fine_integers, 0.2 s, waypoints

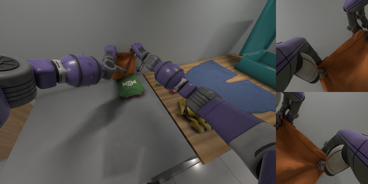R 798 -107 996, 79 16 -59, 53 29 80, 0, tips 14 44 122, 23 59 126, 5 60 126, -13 51 122. L 784 26 1002, 81 3 -58, -58 15 -80, 0, tips 12 -44 122, 18 -57 126, 3 -57 126, -13 -50 122. Base. Head -11 47. Camera 174 -16 1282, 67 -14 -73, -20 -98 0
79824,-10691,99638,13136,19387,8571,17,1400,4419,12169,2338,5907,12577,467,5965,12647,-1275,5137,12153,78386,2557,100187,-15080,17391,-7432,0,1161,-4438,12201,1752,-5735,12587,262,-5675,12611,-1259,-4978,12186,0,0,0,-1995,8207

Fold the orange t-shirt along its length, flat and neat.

79625,-10754,100097,13271,19581,8407,0,1866,6779,10939,2006,3931,11713,447,4802,12086,-1276,5132,12154,78210,2585,100634,-15199,17532,-7317,0,1952,-6925,10910,1973,-3657,11718,500,-4583,12099,-1259,-4973,12187,14,23,4,-1970,8206
